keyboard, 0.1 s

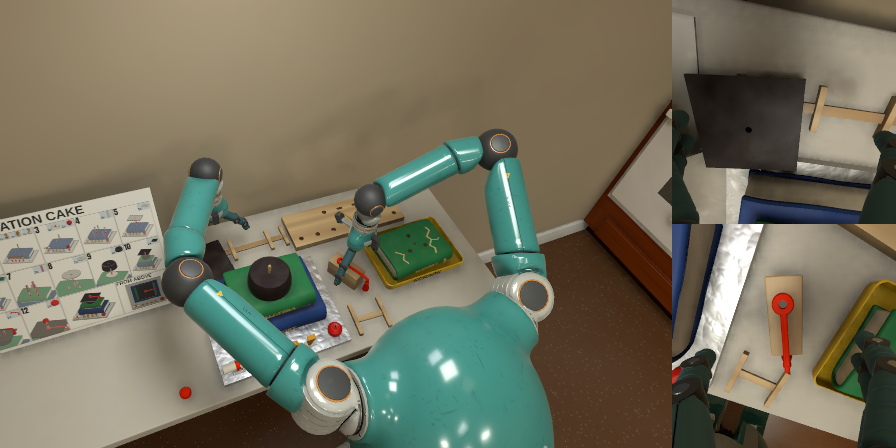R 162 1038 763, 0 100 1, 61 -1 79, 126, tips 0 -75 145, 12 74 147, -12 74 146. L -207 1054 818, 0 100 -2, 86 1 51, 126, tips 0 91 135, 12 -90 136, -12 -90 136. Base. Camera 1133, 8 76 65, 99 -11 0

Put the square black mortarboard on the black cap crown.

R> x15 thumb 0 3 0 index 0 -3 0 middle 0 -3 0 L> a5 f12 s2
